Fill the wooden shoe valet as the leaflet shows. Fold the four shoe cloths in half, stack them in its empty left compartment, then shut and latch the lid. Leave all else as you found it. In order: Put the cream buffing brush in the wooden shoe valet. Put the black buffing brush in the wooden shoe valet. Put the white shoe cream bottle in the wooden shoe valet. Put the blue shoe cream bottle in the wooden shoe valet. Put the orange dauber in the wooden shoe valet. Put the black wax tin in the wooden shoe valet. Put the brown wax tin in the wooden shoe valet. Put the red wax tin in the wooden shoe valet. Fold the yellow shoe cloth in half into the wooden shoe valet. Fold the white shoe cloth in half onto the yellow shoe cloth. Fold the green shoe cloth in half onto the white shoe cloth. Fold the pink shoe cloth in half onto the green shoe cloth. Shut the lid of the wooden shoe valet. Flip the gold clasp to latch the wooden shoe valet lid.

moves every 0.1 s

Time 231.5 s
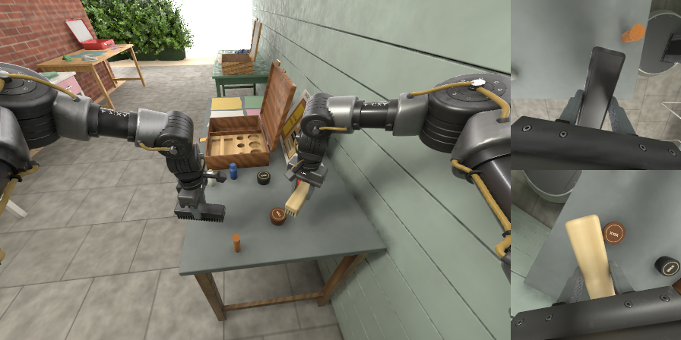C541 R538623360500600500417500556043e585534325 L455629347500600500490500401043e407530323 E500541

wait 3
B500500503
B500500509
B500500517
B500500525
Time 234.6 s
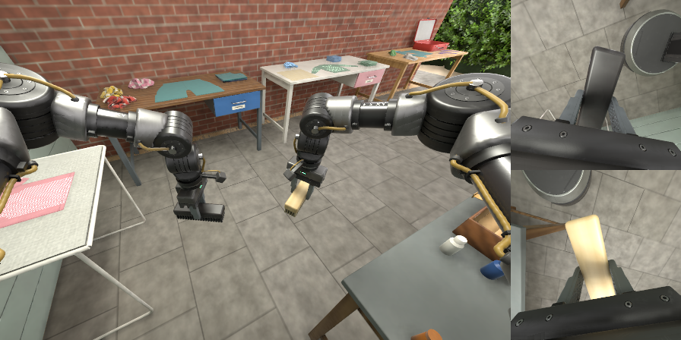C541 R538623360500600500417500556043e584534325 L454629347500600500490500401043e406530323 E500541

B500500543
R501500499 B500500536
B500500529
R501500499 B500500522
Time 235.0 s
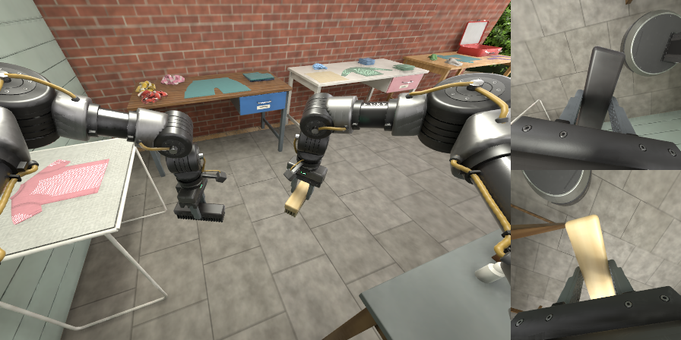C541 R538623360500600500417500556043e584534325 L454629347500600500490500401043e406530323 E500541

L501500500 B500500514
R502499500 L502500500 B500500507
hold
hold
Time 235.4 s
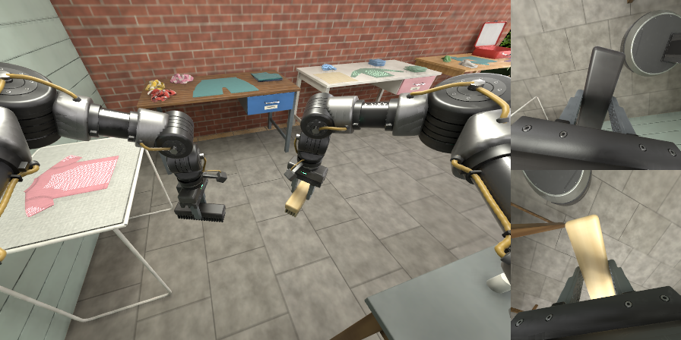C541 R538623360500600500417500556043e585534325 L455629347500600500490500401043e407530323 E500541

hold
hold
R502498496500503500500 L497498498
R506497492500507500500e508494497 L495496495500499500500
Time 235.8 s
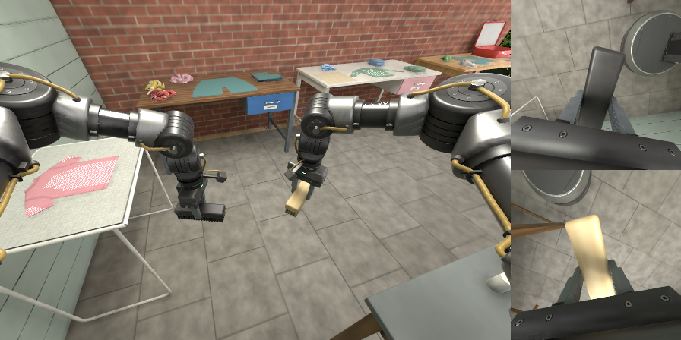C541 R539623359500600500418500558043e585534325 L454629347500600500490500401043e406530323 E500541

R510496487500512500500e512491495 L492493492
R511495482500515500500e515492494 L489492490500499500500
R512495480500517500500e519494493 L487492488500498500500
R513494481500517500500e518491492 L487492489
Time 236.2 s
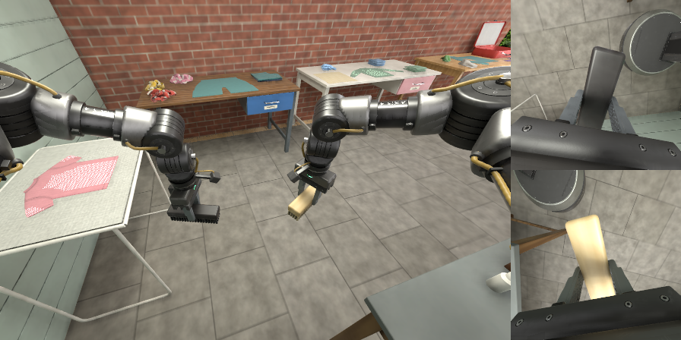C541 R543622353500600501431500573043e591531322 L450626344500600500492500400043e401528320 E500541

R513495481499517500500e517488491 L488491489500498500500
R513495481499517500500e515491492 L488491489
R513495481499517500500 L487491489500498500500
R513495481500517500500 L488491489
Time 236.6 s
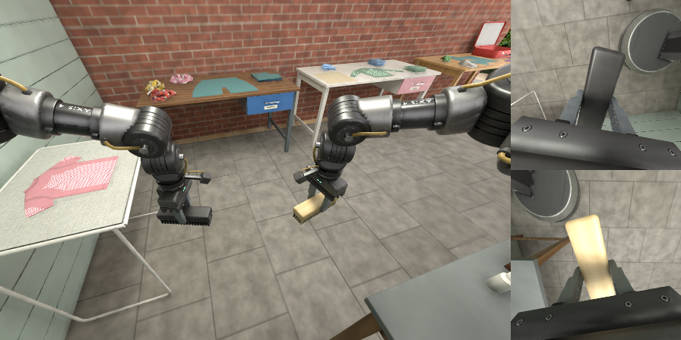C541 R547620346500600500448500586043e598528319 L446623340500600500494500400043e395525317 E500541

R513495481500517500500 L488492489500498500500
R513494481500517500500e516492490 L488492489
R513494481499517500500e513486489 L487491489499498500500
R512495481499517500500e513488489 L487491489
